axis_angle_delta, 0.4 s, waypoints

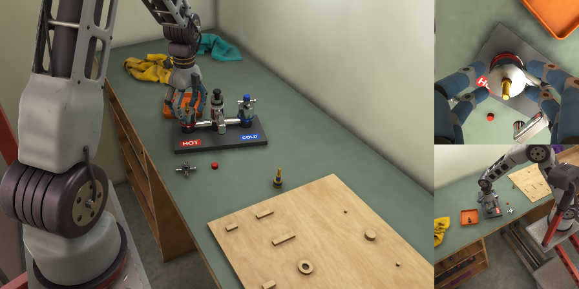R 659 351 95, -1 0 -100, 95 33 -1, 48, tips 19 -32 146, 18 32 146, -18 32 146, -18 -32 146. Base. Camera 348 -484 690, 34 69 -64, 90 -44 -1

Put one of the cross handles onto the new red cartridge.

position: -1.0 -2.4 5.4; gripper: 4.0; thumb: -0.1 0.4 0.0; index: 0.0 -0.6 0.0; middle: 0.0 -0.5 0.0; ring: 0.0 0.4 0.0
base: 0.0 0.0 0.0
